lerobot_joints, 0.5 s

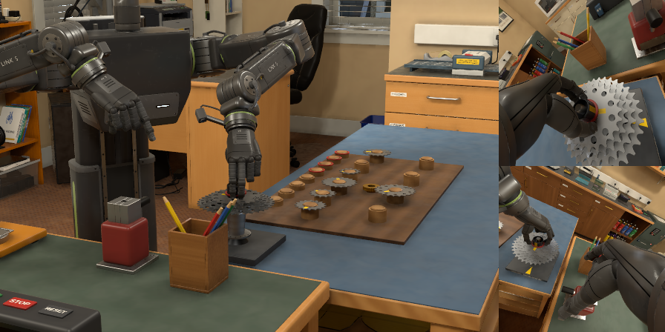R joints 92 55 -74 92 97 -68 20, 574 -207 248, -12 27 -96, 92 39 0, 61, tips 12 -11 103, 12 89 104, 5 37 62, -8 34 55, -18 33 50. L joints 103 16 -111 80 78 -47 48, 621 -18 121, 0 -1 -100, -91 42 0, 38, tips 13 -14 105, 20 -65 105, 5 -65 105, -8 -34 54, -18 -33 49. Torso joints 707. Base. Camera 1887 -722 557, -84 48 -26, 50 86 -1
{"right_j1.pos": 92.3, "right_j2.pos": 55.0, "right_j3.pos": -73.5, "right_j4.pos": 91.6, "right_j5.pos": 96.8, "right_j6.pos": -68.5, "right_j7.pos": 19.6, "right_grip.pos": 75, "right_thumb_x.pos": 12.5, "right_thumb_y.pos": -10.7, "right_thumb_z.pos": 103.1, "right_index_x.pos": 12.2, "right_index_y.pos": 88.5, "right_index_z.pos": 103.8, "right_middle_x.pos": 5.3, "right_middle_y.pos": 36.6, "right_middle_z.pos": 62.2, "right_ring_x.pos": -8.5, "right_ring_y.pos": 33.7, "right_ring_z.pos": 55.2, "right_little_x.pos": -18.1, "right_little_y.pos": 32.5, "right_little_z.pos": 50.0, "left_j1.pos": 102.7, "left_j2.pos": 15.9, "left_j3.pos": -110.8, "left_j4.pos": 79.6, "left_j5.pos": 78.3, "left_j6.pos": -46.7, "left_j7.pos": 48.5, "left_grip.pos": 47, "left_thumb_x.pos": 12.7, "left_thumb_y.pos": -14.1, "left_thumb_z.pos": 104.5, "left_index_x.pos": 20.1, "left_index_y.pos": -64.9, "left_index_z.pos": 105.3, "left_middle_x.pos": 5.3, "left_middle_y.pos": -64.9, "left_middle_z.pos": 105.0, "left_ring_x.pos": -8.1, "left_ring_y.pos": -34.1, "left_ring_z.pos": 54.3, "left_little_x.pos": -17.8, "left_little_y.pos": -33.0, "left_little_z.pos": 48.9, "t1.pos": 706.9, "forward.pos": 0.0, "left.pos": 0.0, "turn_left.pos": 0.0}

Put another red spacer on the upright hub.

{"right_j1.pos": 92.3, "right_j2.pos": 55.0, "right_j3.pos": -73.5, "right_j4.pos": 91.7, "right_j5.pos": 96.8, "right_j6.pos": -68.5, "right_j7.pos": 19.6, "right_grip.pos": 75, "right_thumb_x.pos": 12.5, "right_thumb_y.pos": -10.8, "right_thumb_z.pos": 103.4, "right_index_x.pos": 12.2, "right_index_y.pos": 87.9, "right_index_z.pos": 104.4, "right_middle_x.pos": 5.3, "right_middle_y.pos": 36.6, "right_middle_z.pos": 62.3, "right_ring_x.pos": -8.5, "right_ring_y.pos": 33.7, "right_ring_z.pos": 55.2, "right_little_x.pos": -17.4, "right_little_y.pos": 33.1, "right_little_z.pos": 49.6, "left_j1.pos": 103.6, "left_j2.pos": 16.2, "left_j3.pos": -110.0, "left_j4.pos": 79.7, "left_j5.pos": 79.5, "left_j6.pos": -47.7, "left_j7.pos": 47.5, "left_grip.pos": 51, "left_thumb_x.pos": 12.7, "left_thumb_y.pos": -12.1, "left_thumb_z.pos": 104.5, "left_index_x.pos": 20.1, "left_index_y.pos": -67.1, "left_index_z.pos": 105.5, "left_middle_x.pos": 5.3, "left_middle_y.pos": -67.0, "left_middle_z.pos": 105.0, "left_ring_x.pos": -8.2, "left_ring_y.pos": -34.2, "left_ring_z.pos": 54.3, "left_little_x.pos": -17.2, "left_little_y.pos": -33.0, "left_little_z.pos": 49.3, "t1.pos": 706.8, "forward.pos": 0.0, "left.pos": 0.0, "turn_left.pos": 0.0}
